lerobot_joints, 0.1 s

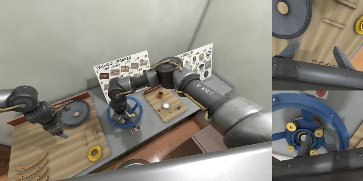R joints 75 -6 -109 84 -71 -13 127, 426 26 90, 0 0 -100, -79 61 0, 34. L joints 86 53 -118 118 -63 -17 87, 398 354 132, 0 0 -100, -91 -42 0, 88. Torso joints 874. Base. Camera 124 -11 763, 61 -9 -79, -15 -99 0
{"right_j1.pos": 75.0, "right_j2.pos": -5.5, "right_j3.pos": -108.6, "right_j4.pos": 83.8, "right_j5.pos": -71.4, "right_j6.pos": -13.1, "right_j7.pos": 127.5, "right_grip.pos": 31, "left_j1.pos": 85.6, "left_j2.pos": 52.7, "left_j3.pos": -118.0, "left_j4.pos": 117.7, "left_j5.pos": -62.8, "left_j6.pos": -16.7, "left_j7.pos": 86.6, "left_grip.pos": 80, "t1.pos": 874.4, "forward.pos": 0.0, "left.pos": 0.0, "turn_left.pos": 0.0}

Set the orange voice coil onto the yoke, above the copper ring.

{"right_j1.pos": 81.2, "right_j2.pos": -1.6, "right_j3.pos": -110.0, "right_j4.pos": 89.7, "right_j5.pos": -70.2, "right_j6.pos": -8.6, "right_j7.pos": 129.1, "right_grip.pos": 47, "left_j1.pos": 85.7, "left_j2.pos": 52.6, "left_j3.pos": -117.9, "left_j4.pos": 117.8, "left_j5.pos": -63.0, "left_j6.pos": -16.6, "left_j7.pos": 86.9, "left_grip.pos": 80, "t1.pos": 873.3, "forward.pos": 0.0, "left.pos": 0.0, "turn_left.pos": 0.0}
